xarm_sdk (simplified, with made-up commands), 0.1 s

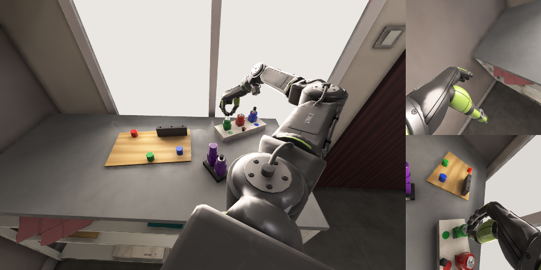R 255 -717 133, 3 -2 -100, 96 27 2, 8, tips 16 34 125, 24 57 126, 6 59 126, -10 42 60, -21 40 54. L 580 111 232, 0 0 -100, -100 0 0, 96, tips 15 12 123, 21 -106 124, 4 -106 125, -13 -107 122, -28 -104 102. Base. Head -63 41. Camera 60 -78 569, 35 -67 -66, -89 -46 0
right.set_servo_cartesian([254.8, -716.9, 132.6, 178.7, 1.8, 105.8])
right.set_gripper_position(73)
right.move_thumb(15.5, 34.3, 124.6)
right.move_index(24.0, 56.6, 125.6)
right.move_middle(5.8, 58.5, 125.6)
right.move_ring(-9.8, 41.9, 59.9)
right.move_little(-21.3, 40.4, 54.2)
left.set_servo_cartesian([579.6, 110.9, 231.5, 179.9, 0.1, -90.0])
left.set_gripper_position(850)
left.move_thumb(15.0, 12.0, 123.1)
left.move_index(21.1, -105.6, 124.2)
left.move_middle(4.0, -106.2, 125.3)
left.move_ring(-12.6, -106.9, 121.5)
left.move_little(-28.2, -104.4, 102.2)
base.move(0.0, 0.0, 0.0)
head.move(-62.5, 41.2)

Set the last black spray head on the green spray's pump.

right.set_servo_cartesian([254.3, -717.8, 132.0, 178.7, 2.2, 107.3])
right.set_gripper_position(0)
right.move_thumb(15.9, 39.5, 123.3)
right.move_index(23.2, 53.5, 124.4)
right.move_middle(5.8, 56.2, 124.8)
right.move_ring(-9.9, 41.9, 59.9)
right.move_little(-20.9, 40.4, 54.2)
left.set_servo_cartesian([579.6, 110.6, 231.6, 179.8, 0.1, -90.0])
head.move(-62.4, 41.2)
